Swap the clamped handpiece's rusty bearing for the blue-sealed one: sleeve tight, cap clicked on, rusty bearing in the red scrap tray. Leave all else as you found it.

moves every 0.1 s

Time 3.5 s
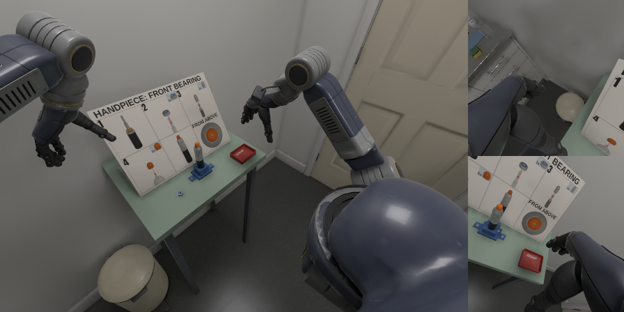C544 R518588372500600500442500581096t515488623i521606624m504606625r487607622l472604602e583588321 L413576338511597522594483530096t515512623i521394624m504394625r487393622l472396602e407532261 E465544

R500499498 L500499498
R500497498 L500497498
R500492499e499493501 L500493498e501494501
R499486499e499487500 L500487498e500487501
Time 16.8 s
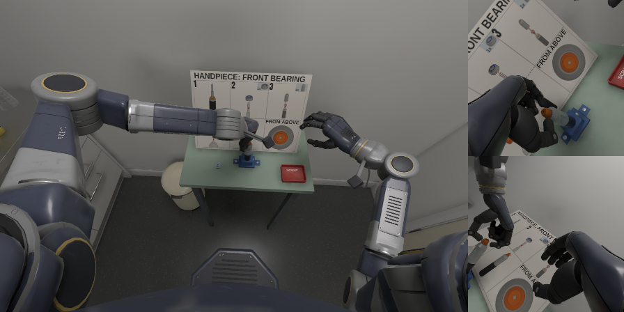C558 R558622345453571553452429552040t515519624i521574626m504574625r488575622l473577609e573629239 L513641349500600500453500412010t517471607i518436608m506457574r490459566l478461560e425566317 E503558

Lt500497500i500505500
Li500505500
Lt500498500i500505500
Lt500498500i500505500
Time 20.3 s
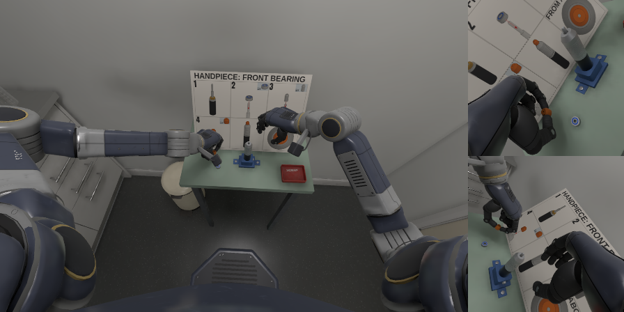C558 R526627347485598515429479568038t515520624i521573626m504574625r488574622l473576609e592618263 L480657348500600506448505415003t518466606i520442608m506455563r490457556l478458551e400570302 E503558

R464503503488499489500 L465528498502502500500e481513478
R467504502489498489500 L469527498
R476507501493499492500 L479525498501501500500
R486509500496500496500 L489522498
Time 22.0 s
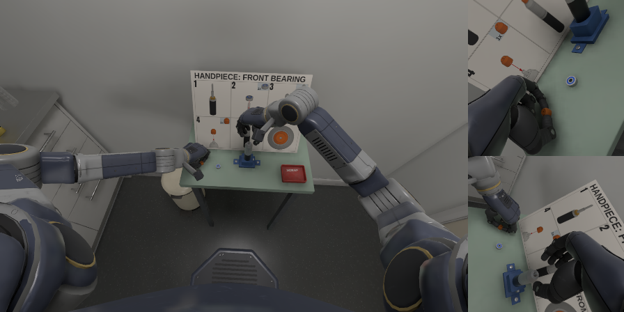C558 R513631348500600500427500568038t515520624i521573626m504574625r488574622l473576609e588609284 L468674348500600508446506416003t518466606i520442608m506455563r490457556l478458551e394583291 E503558

Lt502494497
hold
R501500499i500499500r500499500l500499500 Lt501495498i500507496
R501503499500504500500t500506499i500496499m500499500 Lt500498499i500502499
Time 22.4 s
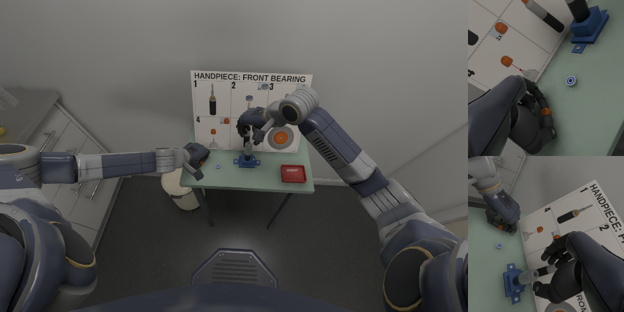C558 R514631348500600500427500569038t515520624i521573626m504574625r488574622l472576609e588609284 L468674348500600508446506416003t519467606i519442608m506455563r490457556l478458551e394583291 E503558

R500506499500508500500t500501500i500499500 Lt499501500i500499500
R500508499500511500500 Lt499502500i500498500
R500510499500514500500 Lt499504500i500497500
R500511499500516500500e495507494 Lt500505501i500496499
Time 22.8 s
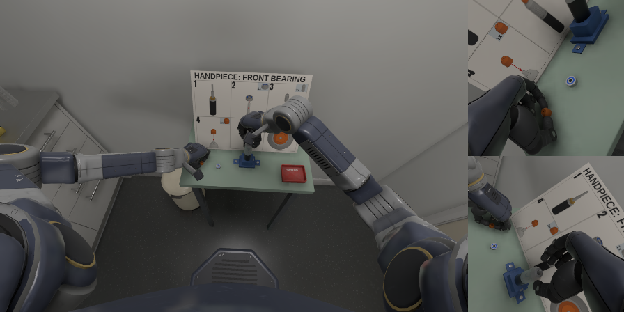C558 R513636348500600500442500581036t515522624i521572626m504573625r488573622l472575609e586612281 L468674348500600508446506416008t518469606i519439608m506455563r490457556l478458551e394583291 E503558

R501512499501516500500 L501498499t500504500i500495500m500501503r500501502l500501502
R501512499501516500500 L501488499t500505500i499492500m500502507r500501504l500501503
R500512499500516500500 L500476500501501500500i498494500m500502507r501503505l501503504
R500511499500515499500 L497474503503503497500m500501507r500501506l501501505
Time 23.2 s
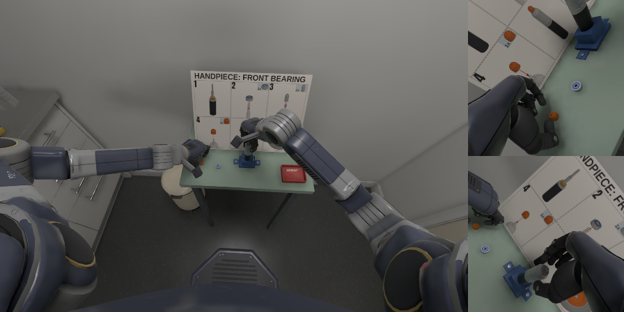C558 R513641348500600500464500593036t515522624i521572626m504573625r488573622l472575609e582616278 L468667348501600509445508417016t518475606i518432608m506457570r490460560l478461554e393579291 E503558

R501510500500514499500 L494476506506506493500m500500505r500500504
R500508499500511500500 L492476509508508490500t499500500r500500504l500500503
R500506499500512500500t500502500i500498500m500498501r500498500l500498500 L490475510509510489500r500500502
R501503499500527500500t501508499i500495499m500499500e485502508 L490475511510510488500r500500502l500500502
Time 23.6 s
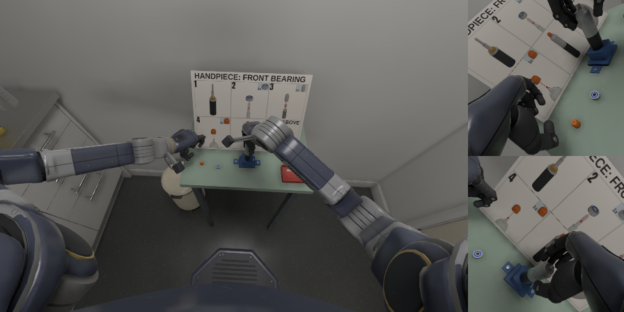C558 R514645349500600500486500599034t515522624i521571626m504572625r488572622l472574609e578618277 L465657353518596520437527427016t517475606i517431608m506457574r490460565l478461558e387574285 E503558

R501501499500543500500t500501500i500499500m500498500r500498500 L490476512510510488500
R500499500500550500500 L490477512510510488500r500500501
R500499500500552500500e461491526 L490476512509510488500m500500501
R500499499500552499500 L491476512509510488500
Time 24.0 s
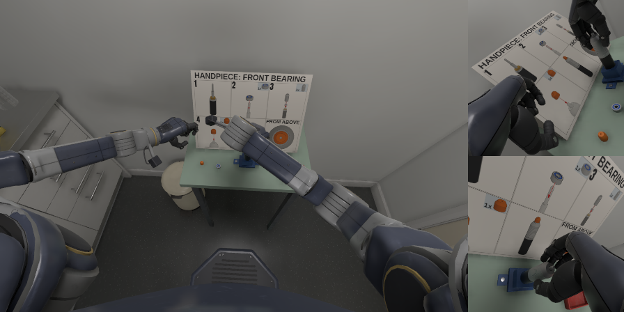C558 R514645349499600500558501581032t515523624i521570626m504571625r488571622l472573609e565617285 L461645359538588529434548442016t517475606i517431608m506457574r490460566l478461559e384572279 E503558

R500498499500549499500t500503500i500495500m500496500r500496500l500496500 L491476512510510488500
R500498498500530499500t500510500m500490500r500495500l500490500 L492477511510510488500
R501499498i500494500r500495500l500495500 L493478510509510489500
R502499499500501500500t500504500i500494500m500495500r500495500l500495500 L495481508508508491500
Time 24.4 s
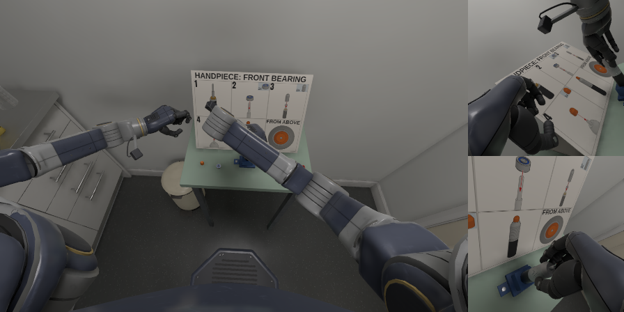C558 R514644348500600500583500555022t515528625i521566626m504564626r488566622l472566609e554614291 L458635364557575534436566461016t517475606i517431608m506457575r490460566l478461559e385574279 E503558

Rt500505498i500496499m500499499r500493500l500496500 L497486506506506493500
Rt502519494i499490497m500496498 L499493503
Rt503531487i499485494m500493496
hold
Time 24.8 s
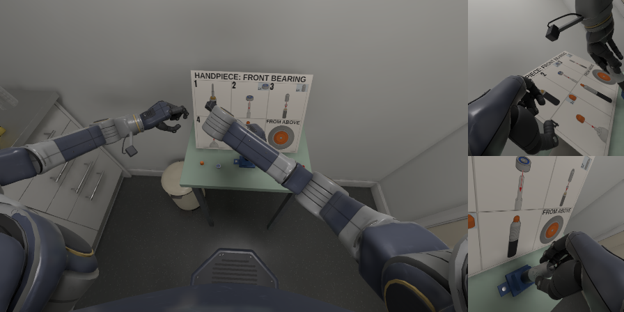C558 R514645348500600500583500555019t515530624i521565625m504564625r488560622l472562609e554614291 L457633366562571534438571466016t517475606i517431608m506457575r490460566l478461559e386576281 E503558

Rt502522492i500488496m501495498
Rt503524491i499486495m501493497
Rt504527489i499484494m501492497
Rt504530487i499483493m500491496 L502499499
Ri499483494 L503499499
hold
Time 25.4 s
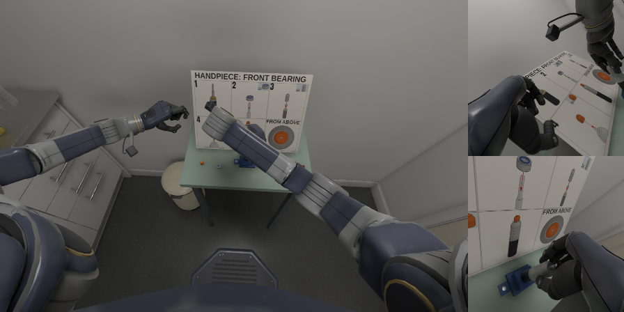C558 R514645348500600500583500555019t515531624i522564625m504564625r488560622l472562609e554614291 L457633366562571534438571465016t517475606i517431608m506457575r490460566l478461559e386576281 E503558

Rm501491497
hold
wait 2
R503499499500498500500
R503499499500488500500
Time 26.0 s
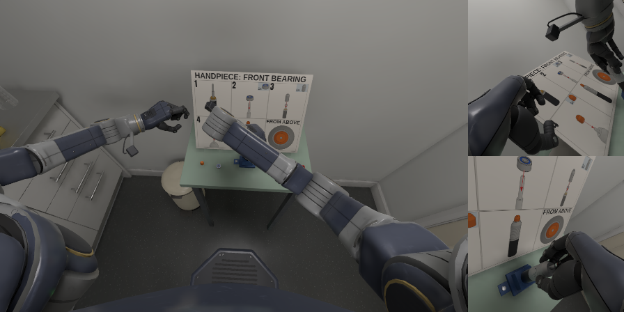C558 R514645348500600500582500557019t515531624i522565625m504564625r488560622l472562609e554614291 L457633366562571534438571466016t517475606i517431608m506457575r490460566l478461559e386576281 E503558

R503499499500478500500e520504494
R502499500501474501500
R502499500501473501500
R502499500500473500500
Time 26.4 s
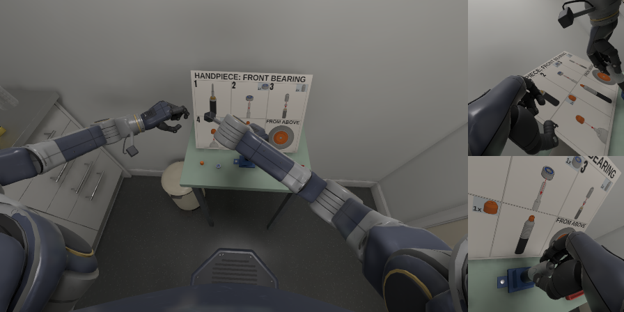C558 R514645348500600500557500582017t521532623i521565625m504562624r488560622l472562609e563617287 L457633366562571534438571466016t517475606i517431608m506457575r490460566l478461559e385576281 E503558

R501499501500473500500t496529488i499482494
R500499501500472500500e522503489
R500499501501470501500t490526489m501496498
R500499501500461501500t489523491i500485495m501497499
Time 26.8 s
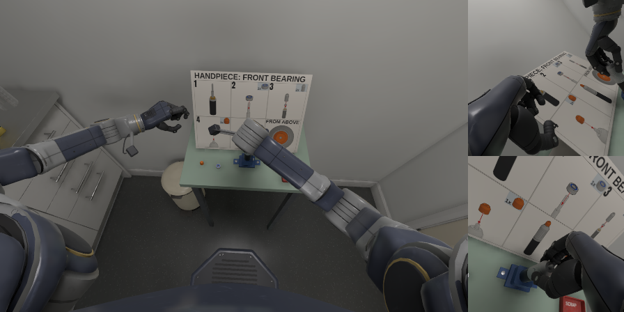C558 R514645348500600500519500598016t524532623i520565625m504561624r488560622l472562609e571619281 L457633366562571534438571466016t517475606i517431608m506457575r490460566l478461559e385576281 E503558

R500499500500451500500t487520492m501498499e531498486
R500499500501448500500t490519493i500486496
R502499501500448501500i500487497m501494498
R503499501500447501500t500522492i500488496m501492497
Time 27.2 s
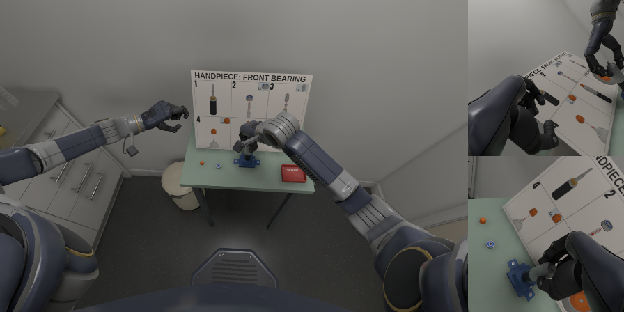C558 R513645348501600499446501584019t512530624i521563625m504564625r488560622l472562609e584616278 L457633366562571534438571466016t517475606i517431608m506457575r490460566l478461559e386576281 E503558

R503500501500447501500
R502500502500448501500t502522492i499490496m500493497
R501499502500448501500t502525491i498489496m500492497
R501499502500448501500t502529488i498487495m500491497
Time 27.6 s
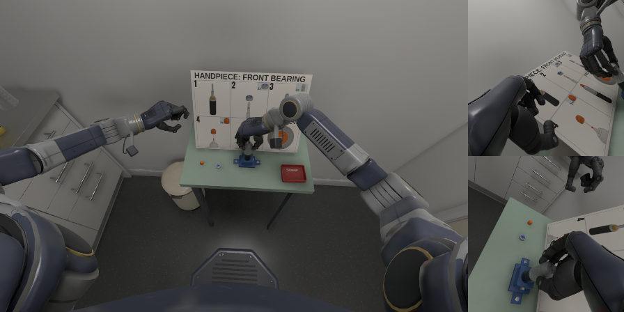C558 R514645348501600499402502520018t514530624i522563625m504564625r488560622l472562609e588605289 L457633366562571535438571466016t517475606i517431608m506457575r490460566l478461559e385576281 E503558

R500499501500448501500t502530488i498485495
R500499501501447501500t502531487i499483494m501490496r500499500l500498500e471470538
R499499501500447501500m501489496
R498499501500448501500
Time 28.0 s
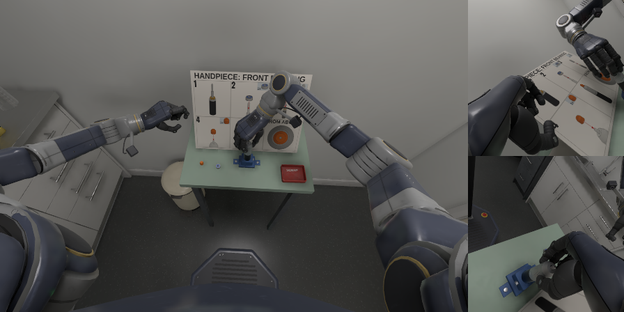C558 R514645348501600500417501444018t514531624i522564625m504564625r488559622l472561609e576593304 L457633366562571534438571466016t517475606i517431608m506457575r490460566l478461559e385576281 E503558

R498499500500451501500t501523492i499487496m501492497
R498498499500469501500t500508498i499496499m500497499l500501500
R498499499500489500500t500499500i500501500m500501500r500501500l500502500
Rt499498500i500502500m500502500r500503500l500503500
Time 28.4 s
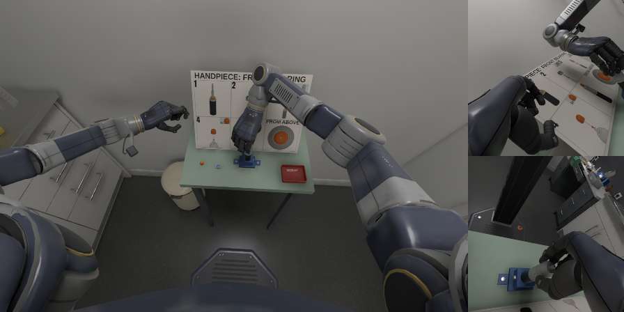C558 R514645348500600500452500412020t515530624i522565625m504565625r488559622l472561609e564586310 L457633366562571534438571465016t517475606i517431608m506457575r490460566l478461559e385576280 E503558

R499499498t499497500i500503500m500504500r500505500l500504500
Rt499497500i500503500m500504500r500505500l500505500
Rm500502500 L500499499
R501499499500503500500t499499499i499500500l500502500
